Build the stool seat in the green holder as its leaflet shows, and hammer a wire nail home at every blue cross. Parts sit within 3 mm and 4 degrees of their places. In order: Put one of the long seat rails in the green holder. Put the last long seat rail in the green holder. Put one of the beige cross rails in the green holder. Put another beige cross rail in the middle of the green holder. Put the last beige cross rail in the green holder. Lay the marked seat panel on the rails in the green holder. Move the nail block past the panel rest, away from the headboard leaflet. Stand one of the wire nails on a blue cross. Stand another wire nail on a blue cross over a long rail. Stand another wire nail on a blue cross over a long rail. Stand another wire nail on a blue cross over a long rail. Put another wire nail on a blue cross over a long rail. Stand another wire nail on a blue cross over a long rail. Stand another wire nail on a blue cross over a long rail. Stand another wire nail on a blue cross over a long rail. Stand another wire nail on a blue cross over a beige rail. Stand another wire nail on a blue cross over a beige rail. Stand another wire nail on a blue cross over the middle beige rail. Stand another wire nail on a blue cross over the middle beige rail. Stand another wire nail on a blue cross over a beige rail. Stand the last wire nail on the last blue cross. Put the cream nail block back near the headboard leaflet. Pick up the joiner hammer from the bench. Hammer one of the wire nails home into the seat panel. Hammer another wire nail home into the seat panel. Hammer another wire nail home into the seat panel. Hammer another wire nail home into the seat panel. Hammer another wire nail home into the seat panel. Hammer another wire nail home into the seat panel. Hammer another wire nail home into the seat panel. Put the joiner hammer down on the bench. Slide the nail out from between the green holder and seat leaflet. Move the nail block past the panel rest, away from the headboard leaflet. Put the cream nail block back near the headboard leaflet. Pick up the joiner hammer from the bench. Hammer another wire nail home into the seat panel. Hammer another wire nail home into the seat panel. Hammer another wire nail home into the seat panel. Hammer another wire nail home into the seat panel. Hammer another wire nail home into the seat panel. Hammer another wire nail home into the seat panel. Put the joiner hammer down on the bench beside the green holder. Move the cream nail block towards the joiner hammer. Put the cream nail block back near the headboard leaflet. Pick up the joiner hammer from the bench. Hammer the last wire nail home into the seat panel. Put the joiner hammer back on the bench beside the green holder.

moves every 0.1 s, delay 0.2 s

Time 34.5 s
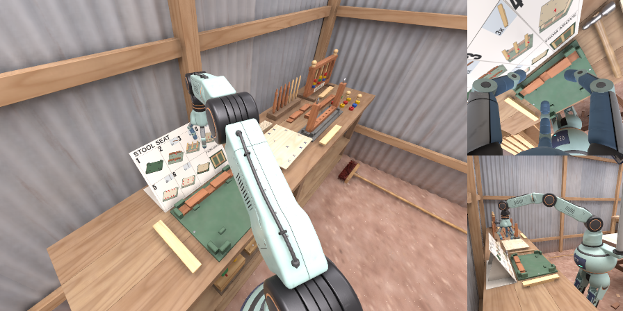C542 R465632429500600500591500458071t500457646i537522647m462522647e498557350 E452542

R498500502500514500500
hold
hold
R500500500500500500500
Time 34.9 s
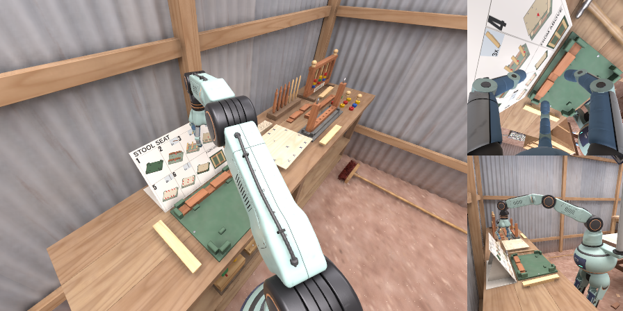C542 R464632431500600500576500435071t500457646i537522647m462522647e498560351 E452542

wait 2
B500499500
B500498500
B500496500
B500494500
B499492500
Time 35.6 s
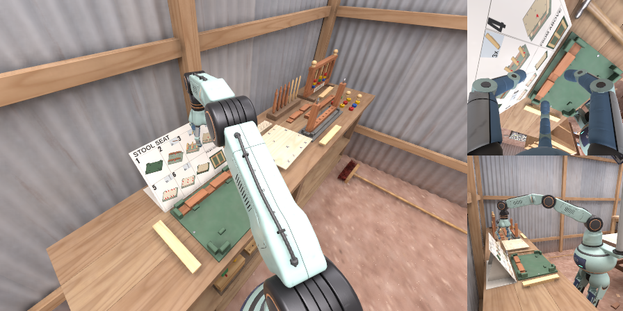C542 R464632431500600500576500435071t500457646i537522647m462522647e498560351 E452542

B499491500
B499489500
B499487500
B499486500
